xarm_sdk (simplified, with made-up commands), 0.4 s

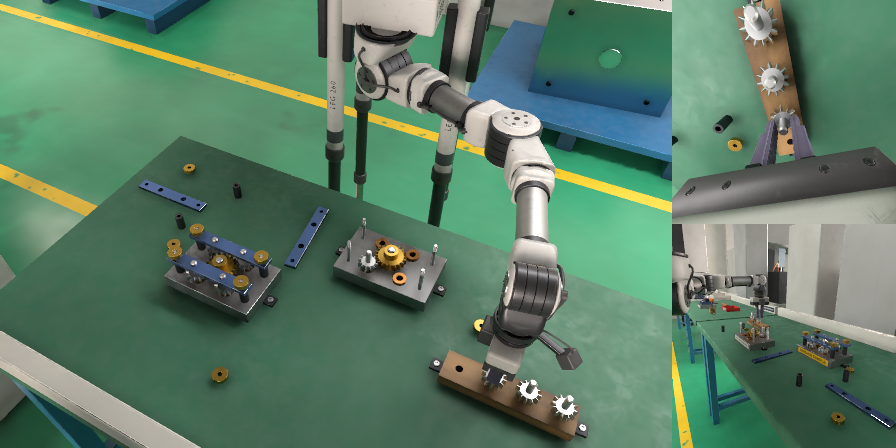R 802 352 71, 0 0 -100, 99 -16 0, 20. Base. Camera 1297 241 887, -65 -22 -73, -31 95 -1
arm.set_servo_cartesian([801.7, 351.9, 71.4, -179.9, -0.1, 80.7])
arm.set_gripper_position(152)
base.move(0.0, 0.0, 0.0)

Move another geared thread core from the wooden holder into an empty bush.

arm.set_servo_cartesian([801.7, 351.9, 83.4, -179.9, 0.0, 80.7])
arm.set_gripper_position(47)
